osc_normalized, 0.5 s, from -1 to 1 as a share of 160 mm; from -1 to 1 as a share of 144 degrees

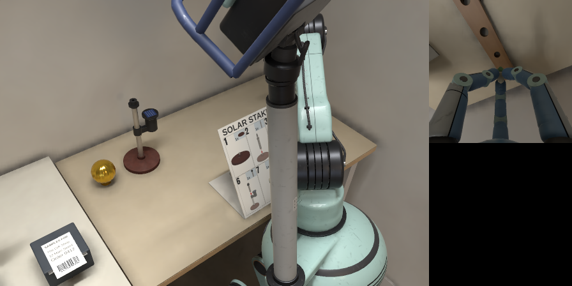R 370 -511 125, 1 0 -100, 35 -94 1, 7, tips 0 -11 146, 10 6 146, -11 6 146. Base. Camera -309 697 1020, 49 -56 -67, -75 -66 2

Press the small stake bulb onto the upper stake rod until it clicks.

[0.238, 0.744, 0.288, 0.000, 0.003, 0.003, 1.00, 0.000, 0.000, 0.000, 0.000, 0.000, 0.000, 0.000, 0.000, 0.000, 0.000, 0.000, 0.000]
